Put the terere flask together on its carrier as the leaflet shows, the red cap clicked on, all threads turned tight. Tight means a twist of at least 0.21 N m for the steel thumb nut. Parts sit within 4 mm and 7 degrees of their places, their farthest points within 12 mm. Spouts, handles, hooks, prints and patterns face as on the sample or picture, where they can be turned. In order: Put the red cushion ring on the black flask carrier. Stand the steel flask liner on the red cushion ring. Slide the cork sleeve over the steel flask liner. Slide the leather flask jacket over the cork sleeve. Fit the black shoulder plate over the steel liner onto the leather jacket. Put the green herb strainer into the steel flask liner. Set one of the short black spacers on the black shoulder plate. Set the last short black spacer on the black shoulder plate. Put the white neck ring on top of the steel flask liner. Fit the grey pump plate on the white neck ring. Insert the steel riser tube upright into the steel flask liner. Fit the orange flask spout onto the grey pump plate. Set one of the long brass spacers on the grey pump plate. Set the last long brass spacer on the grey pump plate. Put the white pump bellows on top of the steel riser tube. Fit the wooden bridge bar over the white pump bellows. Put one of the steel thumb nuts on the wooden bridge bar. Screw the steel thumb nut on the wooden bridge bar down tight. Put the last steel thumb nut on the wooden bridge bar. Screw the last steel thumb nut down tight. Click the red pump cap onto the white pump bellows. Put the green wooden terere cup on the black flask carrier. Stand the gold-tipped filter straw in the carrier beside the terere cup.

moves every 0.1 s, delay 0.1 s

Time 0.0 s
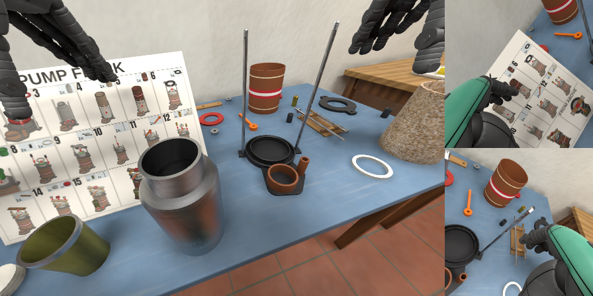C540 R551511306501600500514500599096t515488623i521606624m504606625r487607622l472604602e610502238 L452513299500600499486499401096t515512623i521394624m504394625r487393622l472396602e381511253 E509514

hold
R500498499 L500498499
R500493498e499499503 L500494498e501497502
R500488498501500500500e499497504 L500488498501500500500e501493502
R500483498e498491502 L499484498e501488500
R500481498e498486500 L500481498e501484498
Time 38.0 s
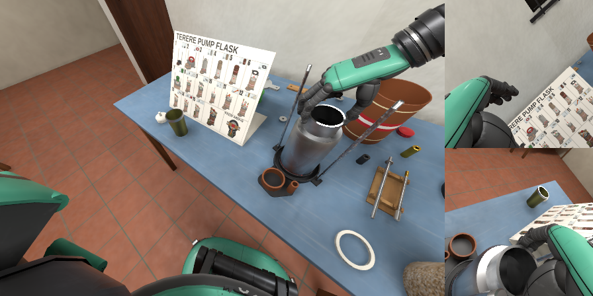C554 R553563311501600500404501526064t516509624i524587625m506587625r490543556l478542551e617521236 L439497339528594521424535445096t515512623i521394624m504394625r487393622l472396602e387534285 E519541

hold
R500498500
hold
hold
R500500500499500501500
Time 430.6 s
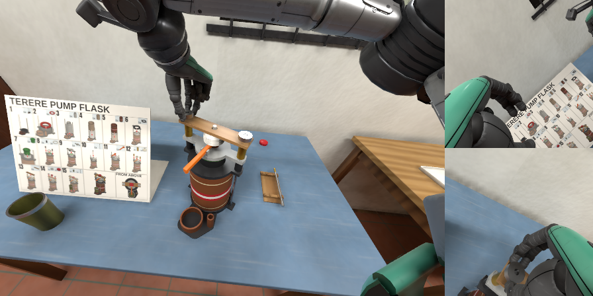C540 R482544334499600501531499595024t515528625i524566626m506567626r490542556l478542551e560499302 L386502277510594533472534410040t515481624i524426626m506426625r490459566l479461560e378531191 E481527

R500499499499464499500t499498500i500502500m500503500
R501499500499454499500t499494500i500505500m500506500r500499502l500499501
R501499500500448500500t500493500i500506500m500506500r501497503
R502499500500445500500t500495500i500504500m500503500r500499506l501498505
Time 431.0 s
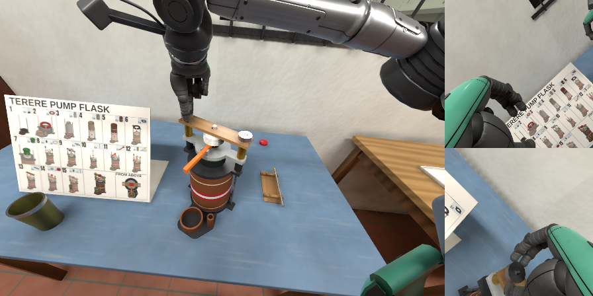C540 R482543333501600499476501597033t514524625i524571626m506572626r490542557l478541551e571504303 L386502277510594533472534410040t515481624i524426626m506426625r490459566l479461560e378531191 E481527

R502499500500444500500r500499504l501499504e529527500
R501500501500444501500
R500500501500444501500m501499500r500501504l500500502
R500500501499444501500r500500504e495521508
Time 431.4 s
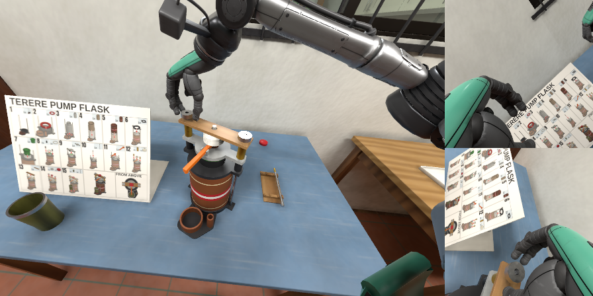C540 R483543333501600500413501549038t515520625i524573626m506574626r490540562l478540555e583515303 L386502277510594533472534410040t515481624i524426626m506426625r490459566l479461560e377531190 E481527

R500500502499444500500r500501503l500500502
R499500501499444500500r500500502
R499501500500444500500l500500502e459508514
R499501500500444501500
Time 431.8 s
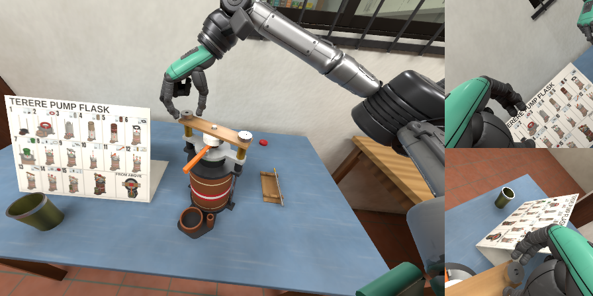C540 R482543334501600500404501471038t515520625i524573626m507573626r490541566l478539558e576523308 L386502277509594533472534410040t515481624i524426626m506426625r490459566l479461560e377531190 E481527

R499500501500446501500l501500501e449496507
R499501500500455500500l501500501
R500500499500467499500
R500500499500482499500
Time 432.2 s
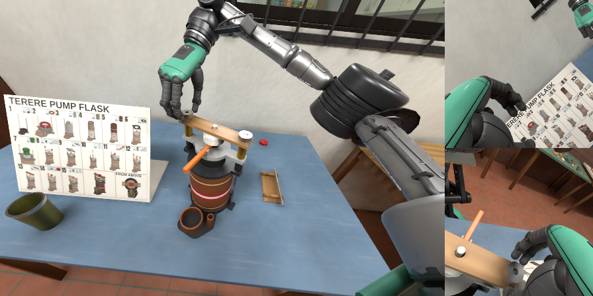C540 R482543334500600500446500416038t515520625i524573626m507573626r490541566l479539559e557522311 L386502277509594533472534410040t515481624i524426626m506426625r490459566l479461560e378531191 E481527

hold
R501500500
hold
Rt500504500i500496500m500497500
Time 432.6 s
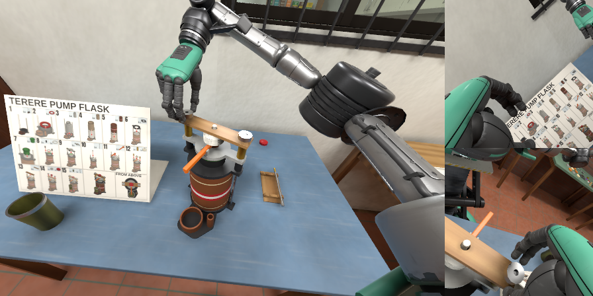C540 R482543334500600500455500411038t515520625i524573626m507573626r490541566l479539560e551522311 L386502277509594533472534410040t515481624i524426626m506426625r490459566l479461560e377531191 E481527

Rt500506500i500494500m500494500
Rt500506500i500494500
Rt500505500i500493500m500494500
Rt500505500i500493500m500494500
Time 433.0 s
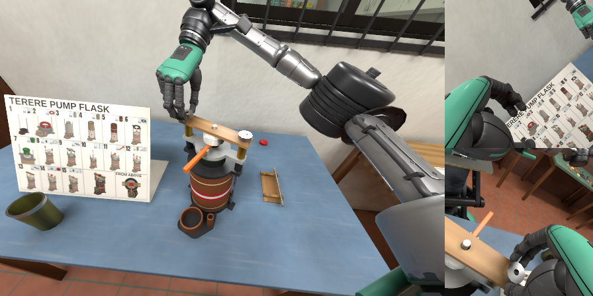C540 R482544334501600500455500411027t515526625i524567626m507567626r490541566l479539560e552522311 L386502277510594533472534410040t515481624i524426626m506426625r490459566l479461560e378531191 E481527

Rt500501499i500498499m500499499
Rt501509498i499496498m499496498r500500499l500500499
Rt502517495i498492497m499493496r500500497l500500497
R500499500500502500500t502522493i498489497m499490496
R500499500500511500500m500490496r500500497l501500497
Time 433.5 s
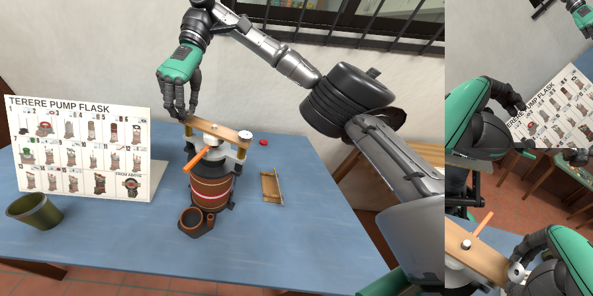C540 R482544334501600500455500411022t515528624i524565625m506566625r490541565l479539558e552522311 L386502277510594533472534410040t515481624i524426626m506426625r490459566l479461560e378531191 E481527

R500499500500523500500m500489496r500500497e525500500
R501499500500536500500i498489496r500500497l501501498
R501499500501547500500r500500497l500500498
R501499499501552500500e551496490
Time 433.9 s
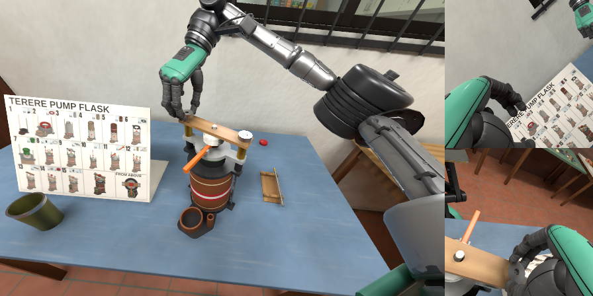C540 R482544334501600500430501429021t515529624i524565625m506565625r490540561l479540555e561523311 L386502277510594533472534410040t515481624i524426626m506426625r490459566l479461560e378531191 E481527

R501499499500552501500i498489497r500501497l500500498
R501499500500552501500
R501499499500553501500e529484486
R500499499500553500500r500501498l500501499
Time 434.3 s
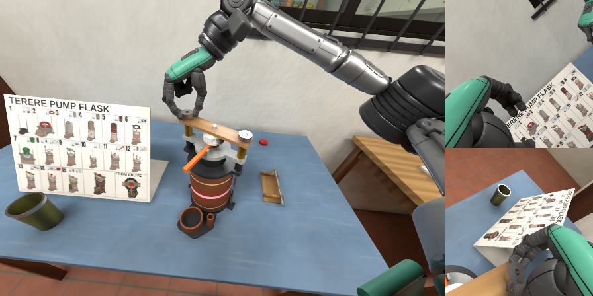C540 R483544333501600500400501496021t514529624i525564625m506565625r490541558l479540553e579520306 L386502277510594533472534410040t515481624i524426626m506426625r490459566l479461560e377531191 E481527

R500499499500552500500
R500499499500552500500e496476493
R500499499501553500500t504520494r499501499l500501499
R500499499501553499500e475471497
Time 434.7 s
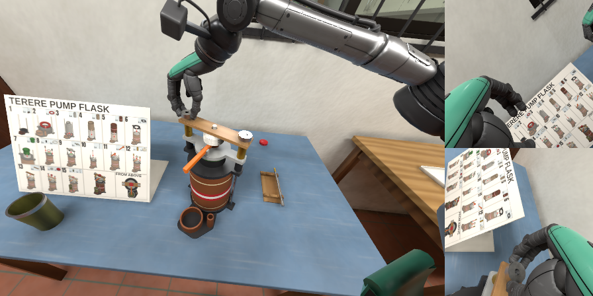C540 R483544333500600499425501566021t513529624i525564625m506565625r490542556l478541552e583511302 L386502277510594533472534410040t515481624i524426626m506426625r490459566l479461560e377531191 E481527

R500499499500553499500
R499499499500553499500
R499499499500553499500e454479499
R499499499500553499500
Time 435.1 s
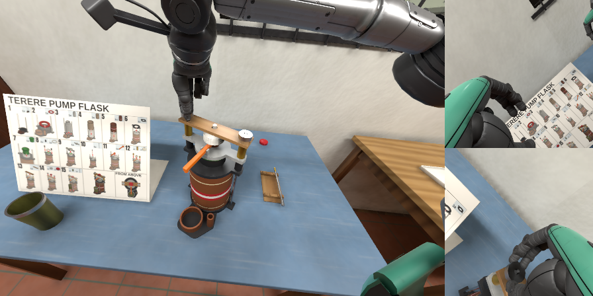C540 R483544333500600500491500600021t514529624i525564625m506565625r490543556l478542551e571501301 L386501277509594533472534410040t515481624i524426626m506426625r490459566l479461560e377531191 E481527

R499499498500551499500e450478490
R499499498500543499500e457476484
R499499498500532499500e466479483
R500499498499518499500
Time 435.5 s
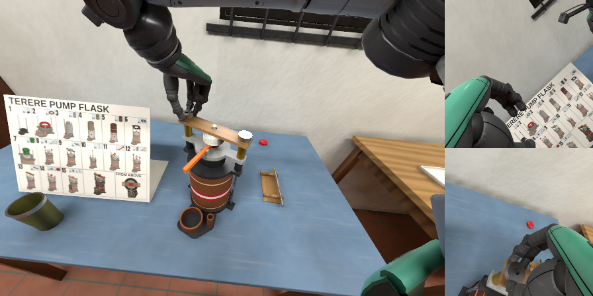C540 R482544333499600501558500582021t514529624i525564625m506565625r490543556l478542551e552492298 L386502277509594533472534410040t515481624i524426626m506426625r490459566l479461560e378531191 E481527

R500499499499507499500t505520493i497488496
hold
Rt504516495i497489497m500491497
R499499498t503513496i498491497m500493497
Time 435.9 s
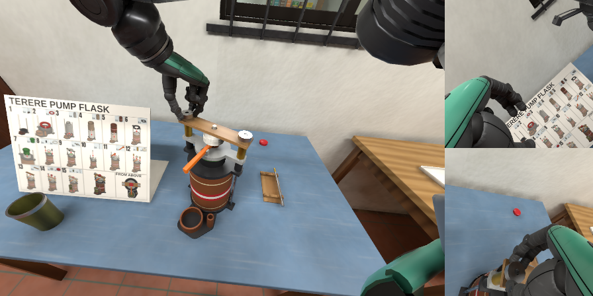C540 R482544334500600500570500571021t515529624i524565625m506565625r490543556l478542551e547490296 L386502277509594533472534410040t515481624i524426626m506426625r490459566l479461560e377531191 E481527

Rt503515496i498490497m500492497
R500499499t501507499i499495499m500496499
R501499500500499500500t499500500i500499500m500499500
R501499500500496500500t500499500i500501500m500501500
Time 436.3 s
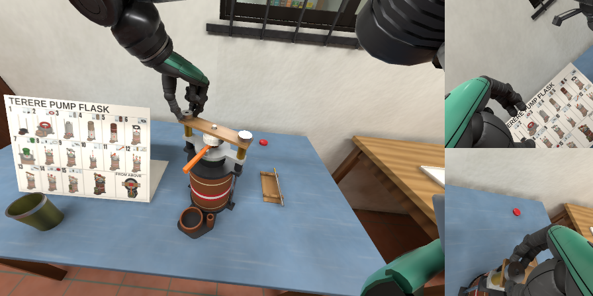C540 R482544334500600500570500571023t515528624i524565626m506566625r490543556l478542551e547490296 L386502277509594533472534410040t515481624i524426626m506426625r490459566l479461560e377531191 E481527

R501499500500491500500t500499500i500501500m500502500
R500499500500482500500t500499500i500502500m500502500
R500499499500470500500t500498500i500503500m500503500e526498500
R500499499500460500500t500493500i500507500m500506500r500500503l500499503
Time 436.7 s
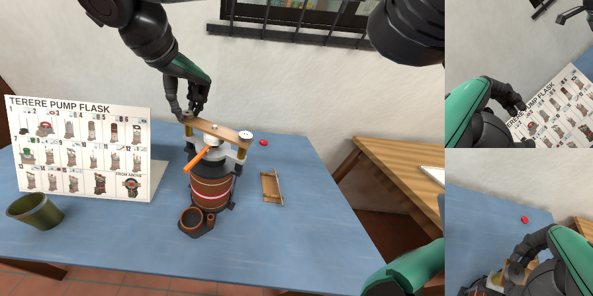C540 R482544334501600500555500584027t515526625i524567626m506568626r490543556l478542551e551490296 L386502277510594533472534410040t515481624i524426626m506426625r490459566l479461560e378531191 E481527

R501498499500453500500i500505500m500505500r500499504
R501499499500451500500t500496500r500498507l501498506e547514503
R501499499500450501500l501499503
R501499499499450501500r500501503l500500503
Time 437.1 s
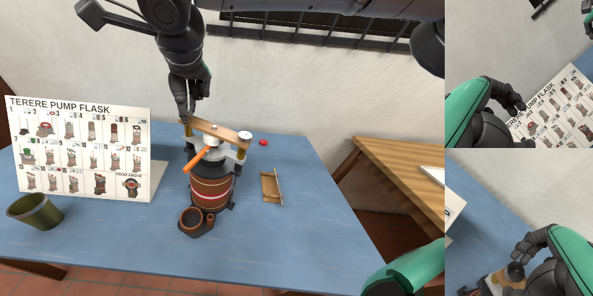C540 R482544333501600500490500600038t515520625i524573626m506573626r490541562l478540556e568493297 L386502277510594533472534410040t515481624i524426626m506426625r490459566l479461560e378531190 E481527

R501500500500450500500r500500502l500500502e536526503
R501500501500450500500r500500502
R501500501500449501500
R501500502499449501500r500499501l501500501
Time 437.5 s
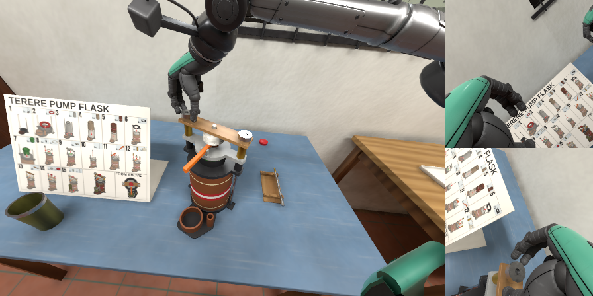C540 R483543333501600500426501567039t515520625i524573626m506574626r490541565l478540558e582503298 L386501277509594533472534410040t515481624i524426626m506426625r490459566l479461560e377531191 E481527

R501500502499450500500r500499501e497522511
R500500502499450500500
R499500501499449501500l500499501
R499502500499449500500
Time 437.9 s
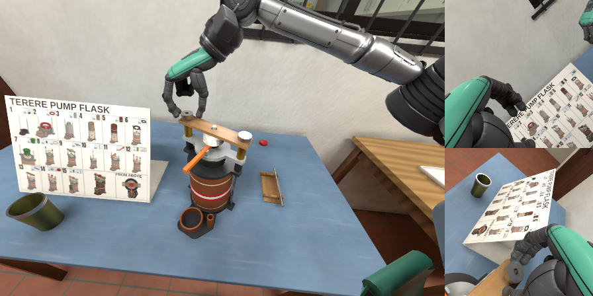C540 R483544334501600500400501501039t515520625i524573626m506574626r490540566l479540559e582514303 L386502277509594533472534410040t515481624i524426626m506426625r490459566l479461560e377531190 E481527

R499501501500449500500e462508513
R499500501500449500500
R499500500500450500500
R499501499500455500500
